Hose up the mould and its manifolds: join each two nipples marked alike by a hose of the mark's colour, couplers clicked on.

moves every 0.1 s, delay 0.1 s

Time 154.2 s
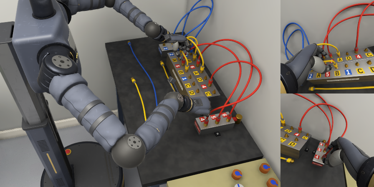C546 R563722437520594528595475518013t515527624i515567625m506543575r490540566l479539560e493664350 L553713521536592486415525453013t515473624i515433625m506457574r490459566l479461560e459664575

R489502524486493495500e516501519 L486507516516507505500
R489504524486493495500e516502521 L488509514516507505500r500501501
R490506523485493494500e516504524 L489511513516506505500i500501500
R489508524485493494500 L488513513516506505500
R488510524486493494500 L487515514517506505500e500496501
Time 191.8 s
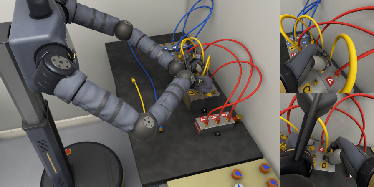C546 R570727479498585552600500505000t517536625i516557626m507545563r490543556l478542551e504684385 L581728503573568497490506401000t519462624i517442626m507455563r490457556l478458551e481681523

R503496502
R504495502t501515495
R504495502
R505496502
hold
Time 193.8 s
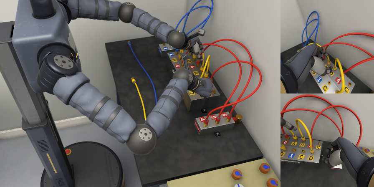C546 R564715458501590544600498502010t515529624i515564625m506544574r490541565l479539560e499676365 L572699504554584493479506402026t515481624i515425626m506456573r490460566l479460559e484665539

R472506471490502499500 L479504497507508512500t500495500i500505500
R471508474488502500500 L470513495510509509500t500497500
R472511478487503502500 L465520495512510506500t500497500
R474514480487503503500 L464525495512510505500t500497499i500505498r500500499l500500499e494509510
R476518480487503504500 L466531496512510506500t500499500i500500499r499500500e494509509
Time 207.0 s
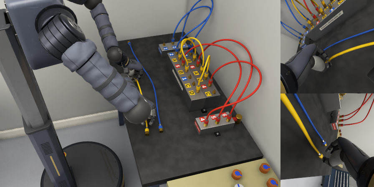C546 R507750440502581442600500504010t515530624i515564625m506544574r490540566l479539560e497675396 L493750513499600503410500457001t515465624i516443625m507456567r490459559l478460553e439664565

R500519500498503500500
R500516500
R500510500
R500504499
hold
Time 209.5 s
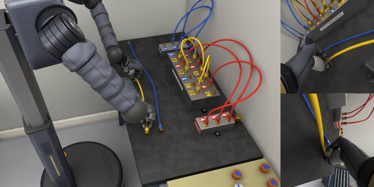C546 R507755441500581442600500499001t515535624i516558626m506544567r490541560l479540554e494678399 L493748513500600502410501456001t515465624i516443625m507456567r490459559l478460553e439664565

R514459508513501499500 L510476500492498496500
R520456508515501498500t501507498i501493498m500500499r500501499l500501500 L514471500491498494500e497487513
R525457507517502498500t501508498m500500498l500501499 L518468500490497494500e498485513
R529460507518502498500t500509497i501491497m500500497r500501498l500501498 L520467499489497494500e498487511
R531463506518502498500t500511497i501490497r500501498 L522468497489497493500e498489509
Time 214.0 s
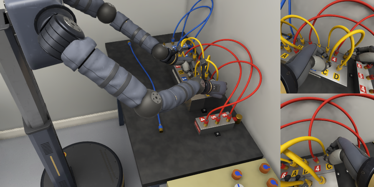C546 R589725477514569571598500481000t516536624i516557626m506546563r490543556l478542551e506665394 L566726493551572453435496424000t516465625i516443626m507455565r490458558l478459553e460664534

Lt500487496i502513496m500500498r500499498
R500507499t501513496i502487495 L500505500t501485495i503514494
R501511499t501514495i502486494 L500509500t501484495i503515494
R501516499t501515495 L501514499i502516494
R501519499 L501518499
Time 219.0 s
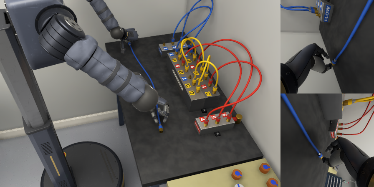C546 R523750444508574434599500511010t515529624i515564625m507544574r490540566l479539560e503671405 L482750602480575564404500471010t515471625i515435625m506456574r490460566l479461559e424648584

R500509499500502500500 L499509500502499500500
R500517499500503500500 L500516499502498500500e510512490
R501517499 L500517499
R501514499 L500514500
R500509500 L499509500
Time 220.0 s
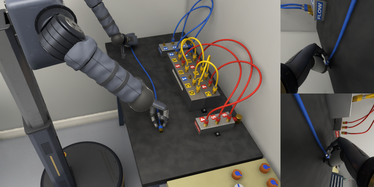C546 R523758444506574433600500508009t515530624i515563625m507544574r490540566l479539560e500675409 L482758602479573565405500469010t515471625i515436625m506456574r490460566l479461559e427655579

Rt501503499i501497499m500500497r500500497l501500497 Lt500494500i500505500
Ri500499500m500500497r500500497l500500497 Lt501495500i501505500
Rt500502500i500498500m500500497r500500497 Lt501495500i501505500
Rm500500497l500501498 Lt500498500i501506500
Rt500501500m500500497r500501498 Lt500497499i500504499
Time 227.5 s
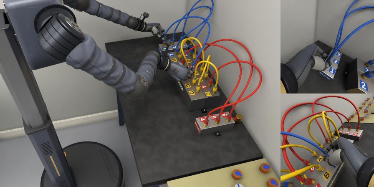C546 R562726504564555554562504422001t517535623i517557625m506545563r490543556l478542551e495677426 L534736590567563461449502414000t516463625i516442626m507455563r490457556l478458551e422669571

R500515501t500511497i501489496 L500515500t501484494i503515494
R500516501 L500518499i502516494
R500520501 L500519500t499484494
R500522502l500500499 L500522500
R500521502 L498525501
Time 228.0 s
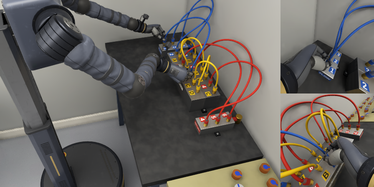C546 R562729504565554554562504422001t518535624i518556624m506545563r490543556l478542551e494678428 L535737590568562462449503414000t518463624i516442626m507455563r490457556l478458551e424671567

R500522502 L499522500
hold
R501521502
hold
R501520502 L500520500
R501513501 L500512500
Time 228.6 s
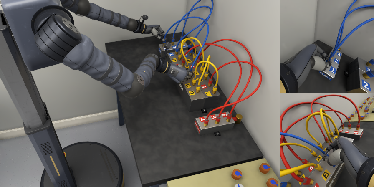C546 R562729504565553554562503422001t519535624i518556624m506545563r490543556l478542551e493678429 L534738590569561462449504414000t518463624i516443625m507455563r490457556l478458551e425672565

R501505500 L500505500t499484495i503515495
R501502500t498508498i500494498m500500502r500499501l500499501 L500502500t499490496i502510496m500500502r500501502l500501501
R499499499t498500500i499502500m500499503r500498506l501498506 L498498500t498499499i500501499m500502504r500503504l501501503
R494494495t498495501i498507501m500499509 L493492503t498506500i499494500m500501507r500502508l501502507
R488488490t498495500i498508501m500499506r500499504l501498507 L487486508t498508500i498494500l501502506
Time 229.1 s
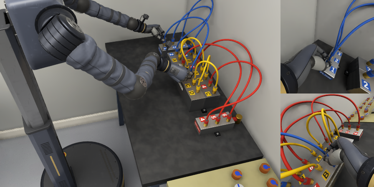C546 R562728504563556554562504422002t517534624i517557624m506545565r490542558l478541552e494678426 L534738590567563462449502414000t517464624i516441625m507456565r490459558l478459552e421670570

R481481485t499495500m500500503r500500502 L480479511t499507500i499494500m500500503
R474478483t499498500i499502500m500500502r500500502e487512474 L476475510t500503500i500498500m500500502r500500502l500500502
R467483482499501501500m500500502r500500502e472521477 L475475506m500500502l500500502
R463489482499502501500m500500502r500500502e465523481 L475478500m500500502r500500501
R462495479499501499500m500500502e470517478 L474481492m500500502e470484514
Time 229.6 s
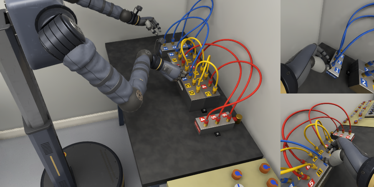C546 R550719496563557553562504422010t515529624i515564625m506544572r490541564l479539559e488684414 L523727595567564462450502414010t515471624i516436625m507456571r490460565l479461559e408661581

R464500476499499498500m500500502r500499501e479509473 L473486483m499500502e470489509
R472504476500498499500r500499501 L473492478e471496503
R481506478501498499500 L475498478m500500501e473501499
R486508483501500499500e484504483 L480502483e479503497
R489509490501501500500e479507492 L486504488e486503497
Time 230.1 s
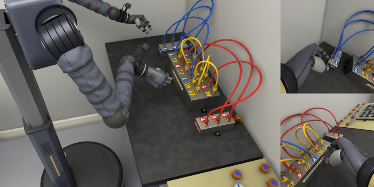C546 R533719483563557553563503422010t515529624i515565625m506544574r490540566l479539559e477689399 L508720586567564462449502414010t515471624i516436625m506457574r490460566l479461560e392657585

R493506497501501501500e486505497 L492503495
hold
hold
R501501499
hold
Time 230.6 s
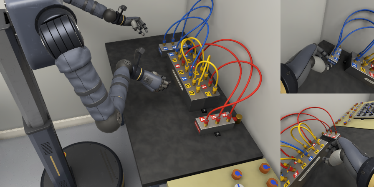C546 R530721481563556553562504422010t515529624i515565625m506544574r490540566l479539559e472691397 L504721583567564462449501414010t515471624i516436625m507457574r490460566l479461560e388657584

L500500499
hold
L500501499
hold
R500500499
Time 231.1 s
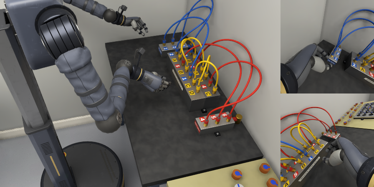C546 R530721481563556553562504422010t515529624i515565625m506544574r490540566l479539559e472691397 L504721582567564462449501414010t515471624i516436625m507457574r490460566l479461560e388658584

hold
hold
hold
hold
hold
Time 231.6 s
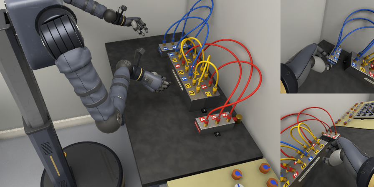C546 R530721480563556553562504422010t515529624i515565625m506544574r490540566l479539559e472691397 L504721582567564462449501414010t515471624i516436625m507457574r490460566l479461560e388658584

hold
hold
hold
hold
hold
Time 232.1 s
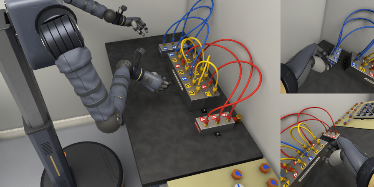C546 R530721480563556553562504422010t515529624i515565625m506544574r490540566l479539559e472691397 L504721582567564462449501414010t515471624i516436625m507457574r490460566l479461560e388658584

done
